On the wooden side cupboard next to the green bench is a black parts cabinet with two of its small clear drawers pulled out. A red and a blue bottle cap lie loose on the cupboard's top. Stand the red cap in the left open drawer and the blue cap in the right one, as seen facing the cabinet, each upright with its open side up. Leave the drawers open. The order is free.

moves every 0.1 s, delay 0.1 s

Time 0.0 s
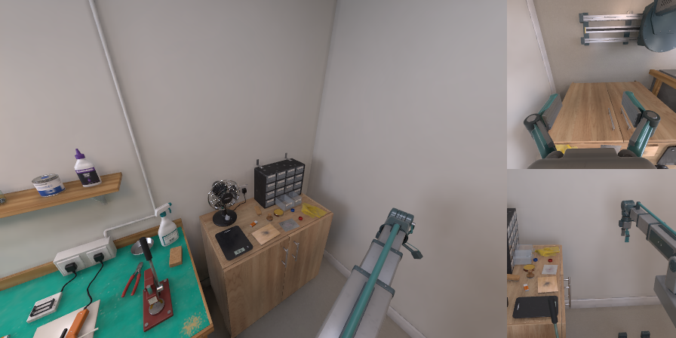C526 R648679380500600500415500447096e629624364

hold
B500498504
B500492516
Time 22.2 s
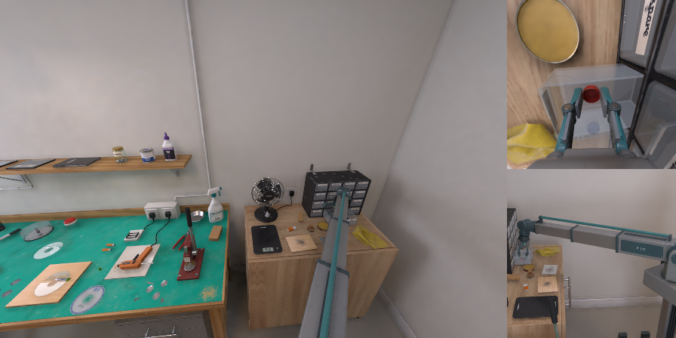C526 R641709482498599514491486599029e630651453

hold
hold
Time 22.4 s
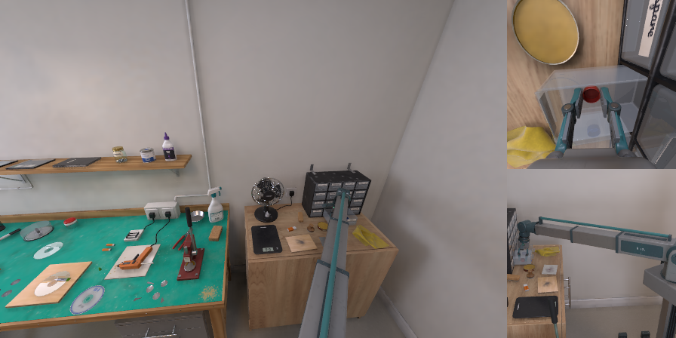C526 R641711482498599514491486599029e630653453

R500500500
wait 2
R500500500500500500514
R500500500500500500506
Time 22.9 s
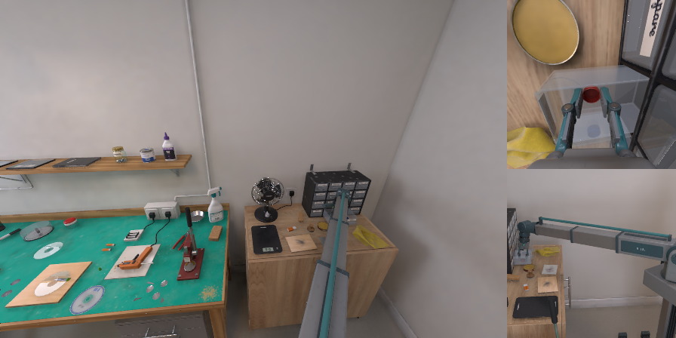C526 R641711482498599514491486599029e630653453

hold
hold
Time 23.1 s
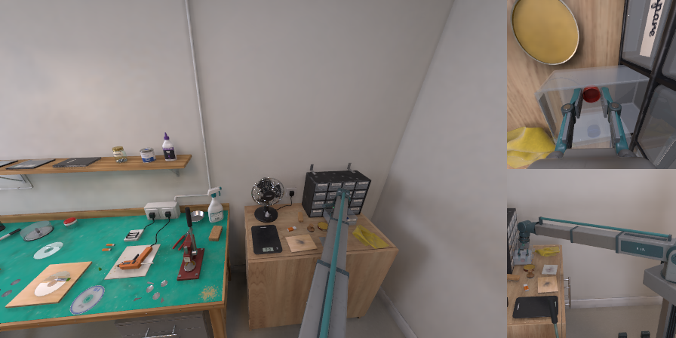C526 R641711482498599514491486599034e630653453

R500497500
R500491500
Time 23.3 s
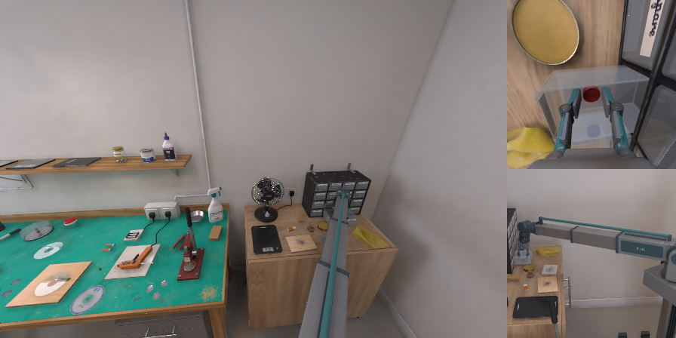C526 R641711482498599514491486599035e630653453

R500483498
R500476496
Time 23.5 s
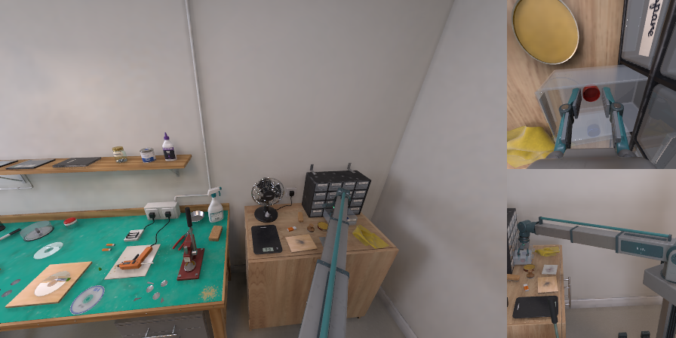C526 R641710482498599514491486599035e630652453

R501469493
R501462492
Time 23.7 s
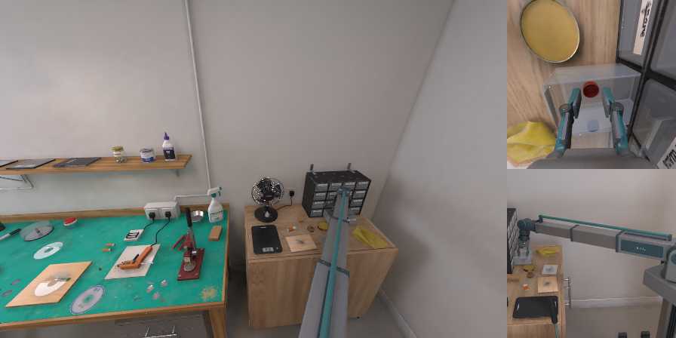C526 R641707482499599514491486599035e630649452

R501455489
R501450485
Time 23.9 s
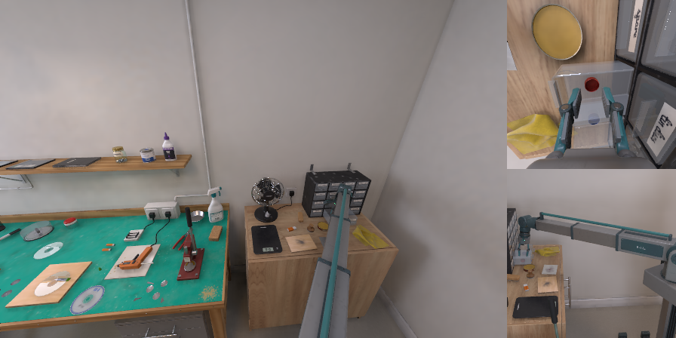C526 R642701480499599514491486599035e630644451

R502451475500500500503
R504457462
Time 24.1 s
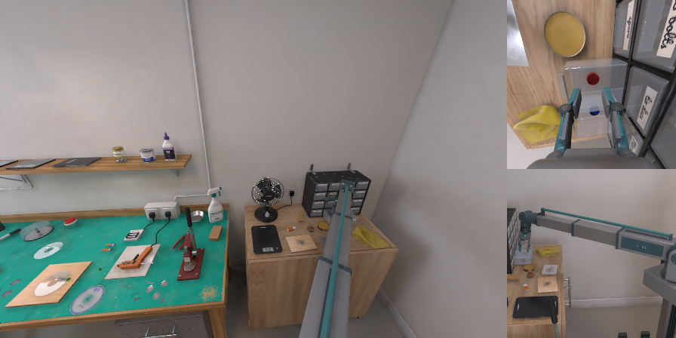C526 R642693478499599514491486599035e630636449

R505465452500500500532
R505474448
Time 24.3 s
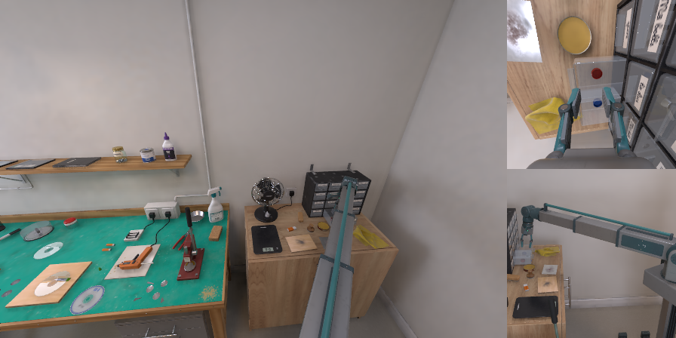C526 R642685473499599514491486599038e630629444

R504480454500500500540
R503487463500500500540
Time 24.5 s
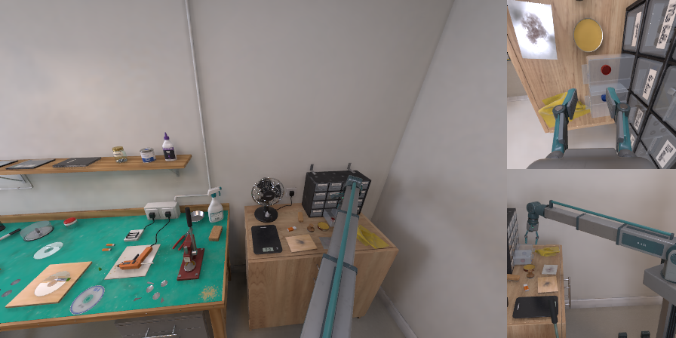C526 R643680465499599514491486599055e630625436

R502492476500500500528
hold
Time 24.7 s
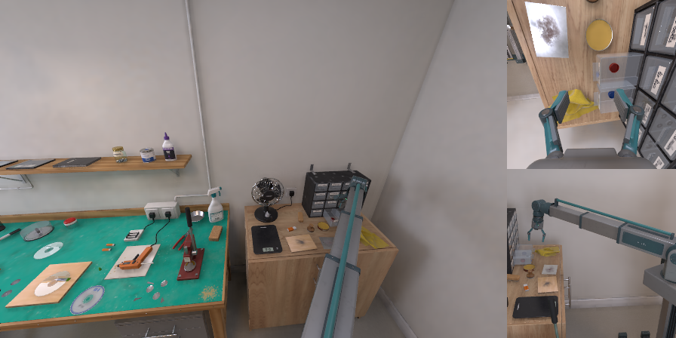C526 R644677458499599514491486599082e631623429

R501498495
hold
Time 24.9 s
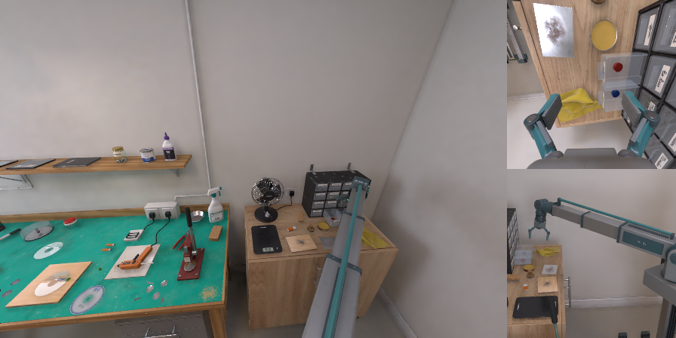C526 R644676455499599514491486599096e631622426

hold
R500500500
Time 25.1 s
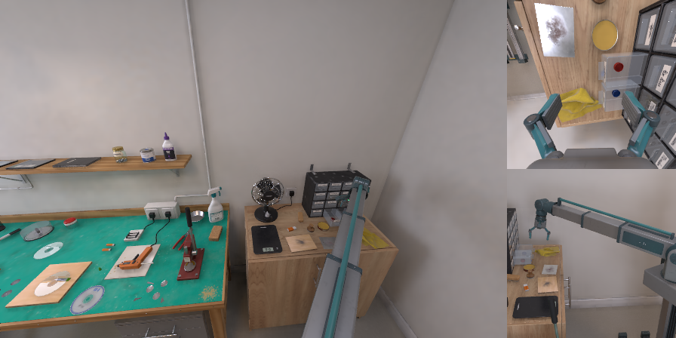C526 R644676454499599514491486599096e631622426

hold
hold
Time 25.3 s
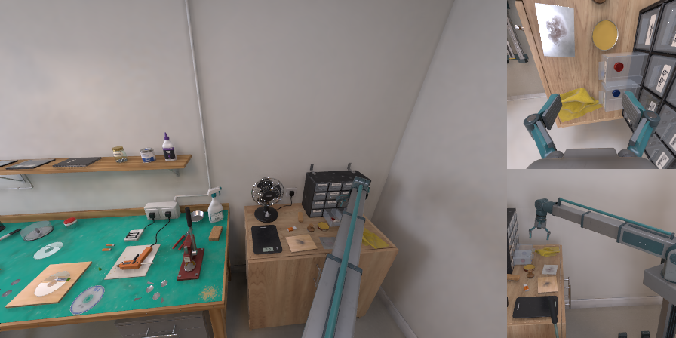C526 R644676454499599514491486599096e631622426

hold
hold
